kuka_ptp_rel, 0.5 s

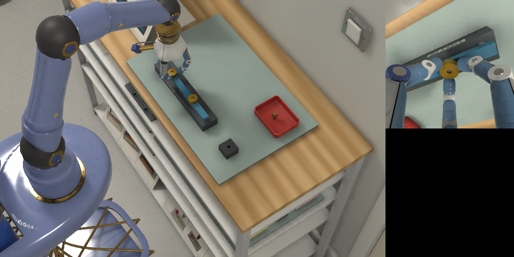R joints -9 17 -5 104 1 59 -26, 487 30 942, 0 -1 -100, 87 49 -1, 24, tips 0 -20 147, 17 10 146, -18 10 147. Torso joints 455. Base. Camera -114 -894 2412, 31 42 -85, 79 -62 -3

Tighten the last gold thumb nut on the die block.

PTP_REL {A1 -0.40, A2 -0.05, A3 -0.62, A4 0.00, A5 0.27, A6 0.10, A7 3.12}
GRIP(5.9)
SET_thumb({thumb_x 0.0, thumb_y 13.3, thumb_z -6.9})
SET_index({index_x -15.3, index_y -8.4, index_z -9.3})
SET_middle({middle_x 16.9, middle_y -9.1, middle_z -9.7})
